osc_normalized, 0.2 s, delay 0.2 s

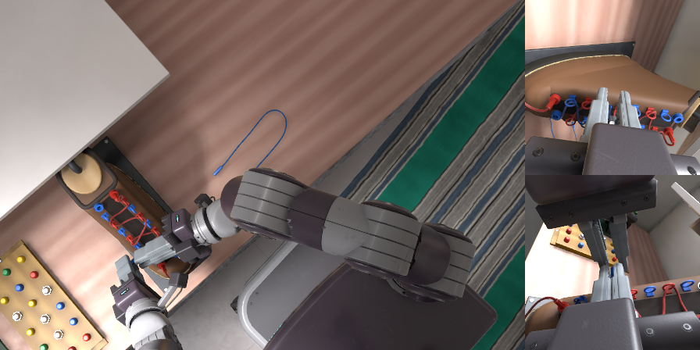R 413 155 1019, 35 90 -27, 70 -7 71, 5. L 423 188 1015, 69 -17 -70, 70 -6 71, 15. Base. Camera 258 -5 2266, 8 -9 -99, -73 -69 0

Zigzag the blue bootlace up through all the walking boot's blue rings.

[0.000, -0.187, 0.014, 0.120, -0.014, 0.127, 1.00, -0.001, -0.142, 0.034, 0.143, -0.014, 0.128, 0.68, 0.000, 0.000, 0.000]
